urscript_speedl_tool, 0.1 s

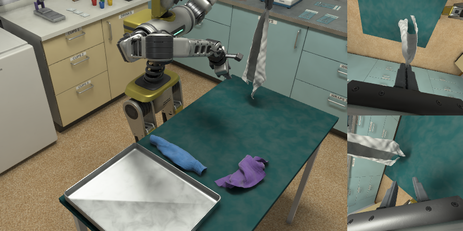R 237 748 1255, 44 77 46, 1 51 -86, 36. L 404 521 1416, 17 97 20, -76 0 65, 2. Base. Camera 1003, 0 62 79, 100 -1 0

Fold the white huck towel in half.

speedl(in_tool([-0.020, 0.043, 0.007, 0.31, 0.14, -0.56]), a=5) # right
rq_move(163) # right
speedl(in_tool([0.000, 0.000, 0.000, 0.00, 0.00, 0.00]), a=5) # left
rq_move(249) # left
set_base([0.000, 0.000, 0.00])
